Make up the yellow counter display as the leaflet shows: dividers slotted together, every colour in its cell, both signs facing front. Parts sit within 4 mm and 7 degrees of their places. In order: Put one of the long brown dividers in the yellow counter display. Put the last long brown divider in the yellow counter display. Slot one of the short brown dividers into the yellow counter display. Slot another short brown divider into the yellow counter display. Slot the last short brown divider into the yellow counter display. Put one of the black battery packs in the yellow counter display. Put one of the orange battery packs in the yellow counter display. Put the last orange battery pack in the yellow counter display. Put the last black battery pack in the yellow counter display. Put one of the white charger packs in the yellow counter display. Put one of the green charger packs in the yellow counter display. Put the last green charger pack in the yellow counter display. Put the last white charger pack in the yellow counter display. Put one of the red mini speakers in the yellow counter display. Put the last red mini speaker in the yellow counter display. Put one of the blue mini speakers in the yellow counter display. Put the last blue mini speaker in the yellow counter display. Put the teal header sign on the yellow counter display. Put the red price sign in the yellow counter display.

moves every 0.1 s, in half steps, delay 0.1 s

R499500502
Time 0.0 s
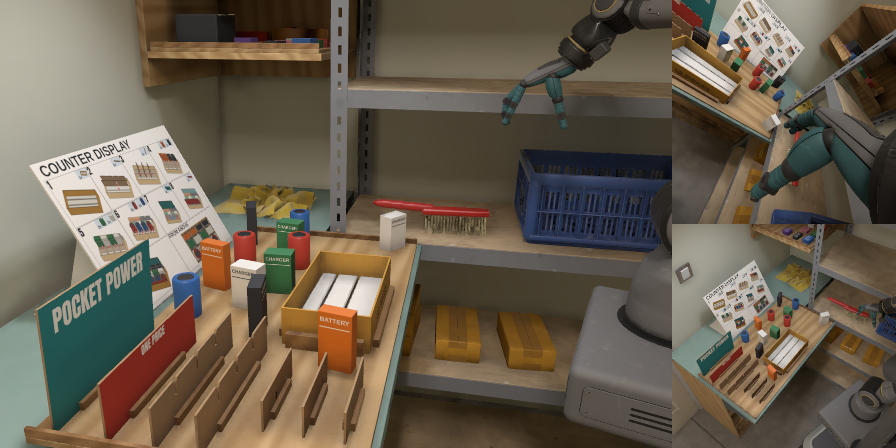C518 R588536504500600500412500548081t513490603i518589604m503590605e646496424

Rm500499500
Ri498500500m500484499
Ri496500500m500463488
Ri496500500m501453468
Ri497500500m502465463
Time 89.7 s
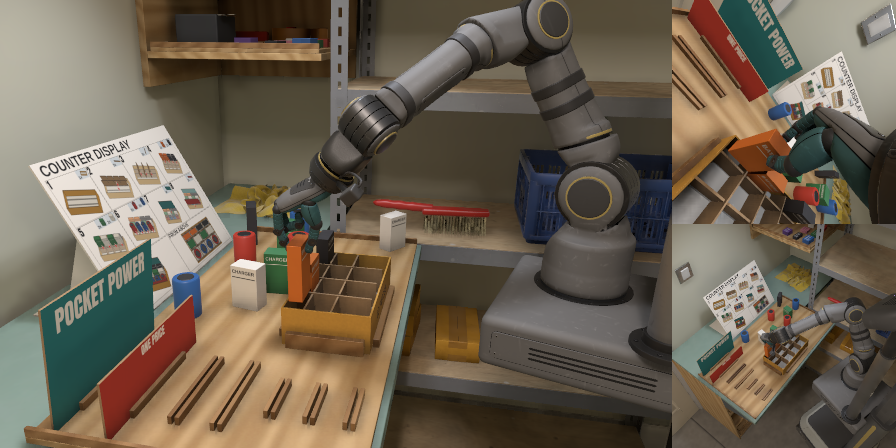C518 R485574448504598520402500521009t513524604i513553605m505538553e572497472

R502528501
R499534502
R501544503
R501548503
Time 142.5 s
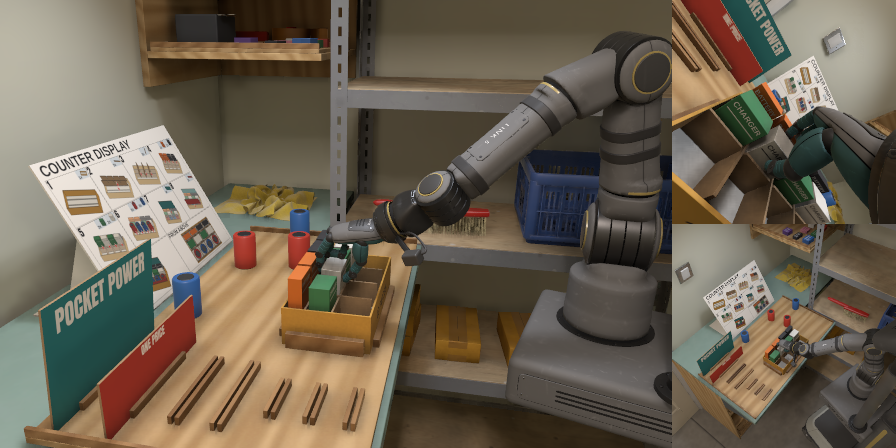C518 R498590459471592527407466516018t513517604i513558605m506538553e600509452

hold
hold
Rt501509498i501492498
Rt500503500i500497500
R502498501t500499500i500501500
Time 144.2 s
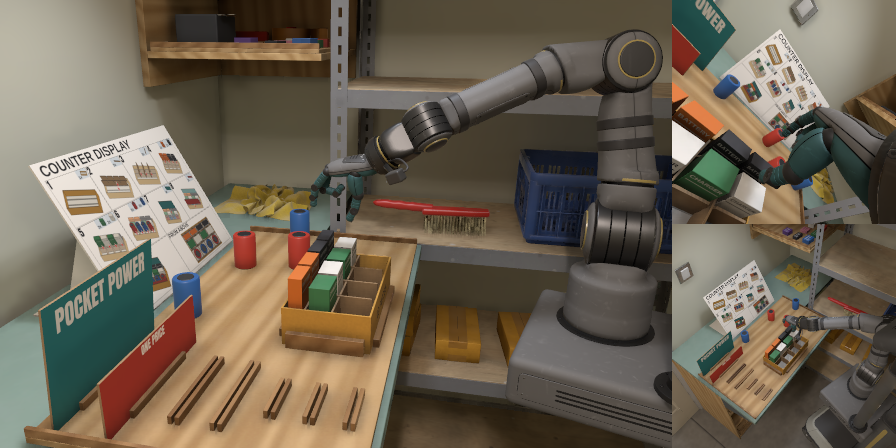C518 R497571486477596518410472532038t512505605i513575606m506537561e608509475

R434516624477526503500
R408526617475528502500
R386534602475528502500
R369534582475526502500
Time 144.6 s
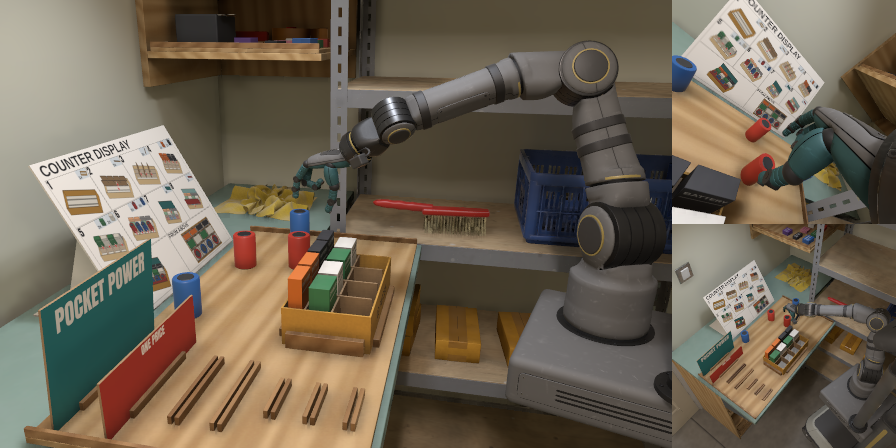C518 R486573505477597508416476549040t512504605i513576605m506536562e599514486

R359532566477526503500
R361538552480524504500
R373550539484522506500
R404558529489516506500
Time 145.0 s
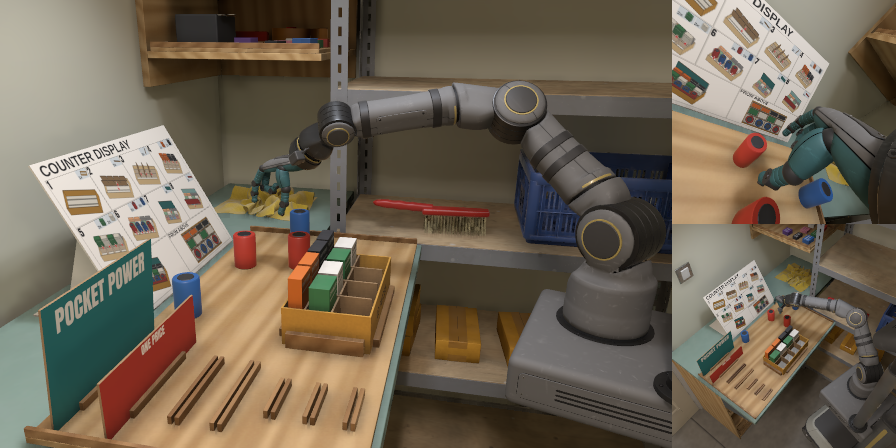C518 R466578515477597499423483561040t512504605i513576605m506536562e577531497

R442558518493510506500e441572495
R474544510
R492524503
hold
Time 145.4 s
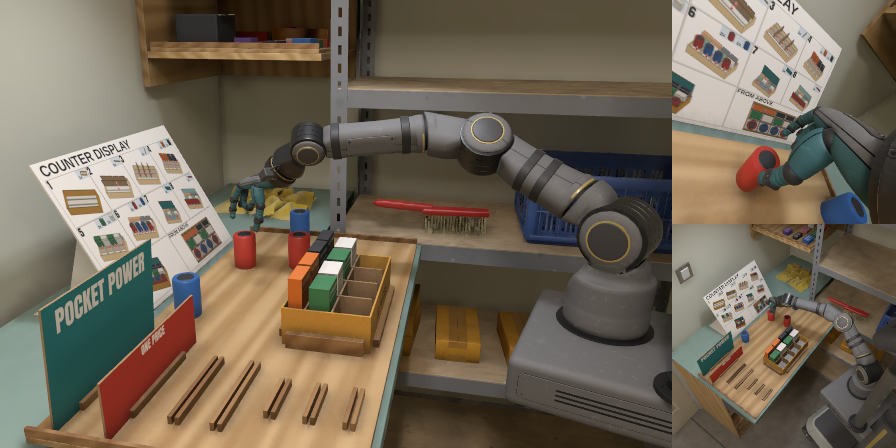C518 R453588518475597495428485567040t512504605i513576605m506536562e564545496

hold
hold
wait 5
R500508500
R500520500
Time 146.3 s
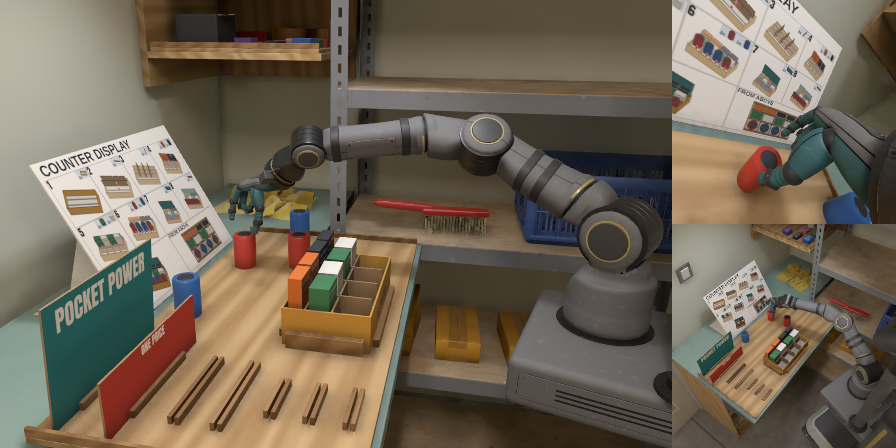C518 R453589518474597495428484568040t512504605i513576605m506536562e564545496

R500534500
R502540501t501503500i500498500
R501540503t501505500i500496500
R501532503t500505500i500496500
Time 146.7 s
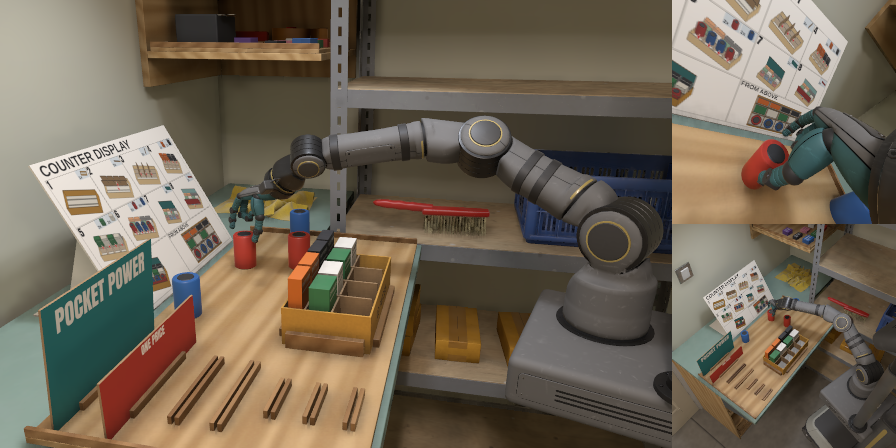C518 R453594518474597495428484568038t513505604i513575605m506536562e564546497

R502522501t500504500i500496500
Rt500503500i500495500
Rt500503500
Rt500504500i500495500
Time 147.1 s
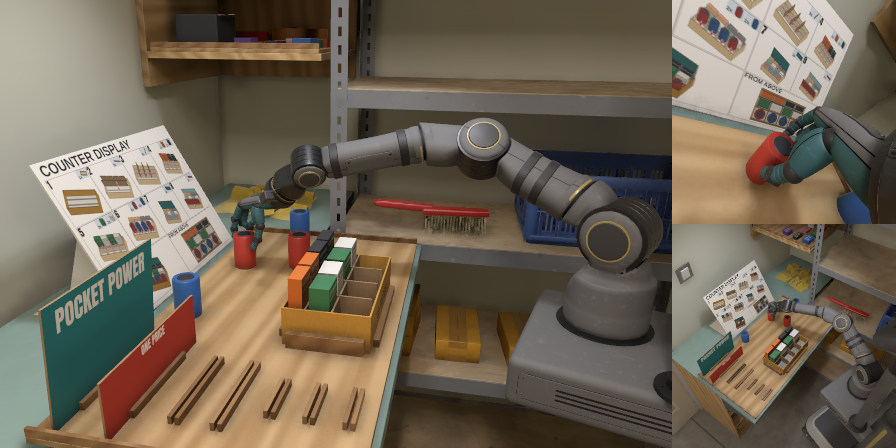C518 R453598518474597495428484568030t513510604i513569605m506536562e564547497

Rt500504500i500495500
Rt500499500i500495500
Rt500502500i500497500
Rt500507499i500494499m500500498
R500490500t501513498i501491498m500500497
R500472500
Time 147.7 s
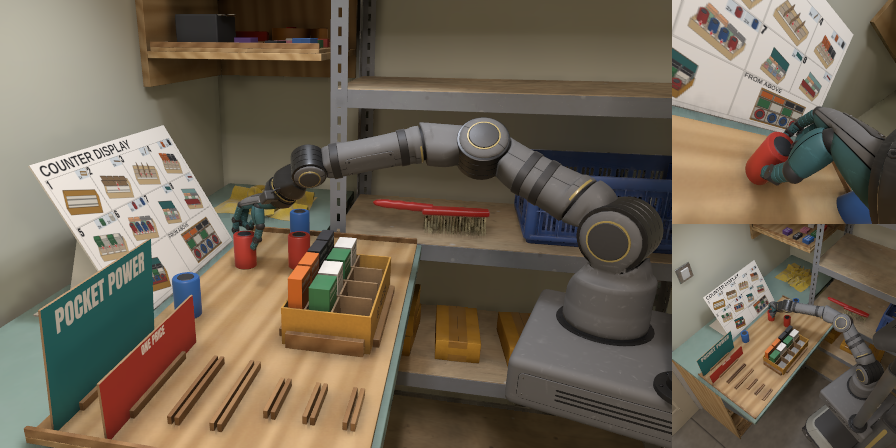C518 R453598518474597495428484568028t513510605i513565606m506536562e564547497

R505440494500502500500t500512499i501489499m500500497
R514404482500504500500i501488499m500500497
R532384457500510500500
R552382429500514500500m500500497e547416473
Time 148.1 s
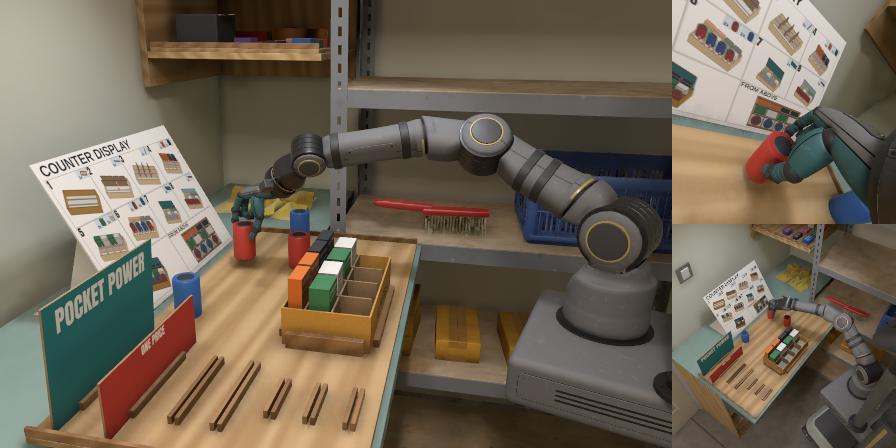C518 R454590517474597495429484568026t513512604i513565605m506536558e565544496

R571400400500520500500e560404463
R584422382498524499500
R592440372498526499500t501512498i501489498m500500498
R594448369499526497500
